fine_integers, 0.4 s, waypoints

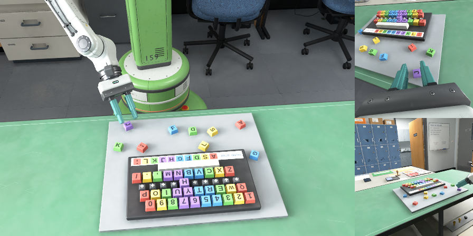R 620 -202 54, 76 18 -63, 23 -97 0, 33. Base. Camera 1290 -223 722, -67 18 -72, 26 97 0
62046,-20207,5399,-27244,-3196,-13067,3313,0,0,0

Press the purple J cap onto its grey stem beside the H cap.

62060,-20608,4438,-27078,-3600,-12985,3313,56,11,1
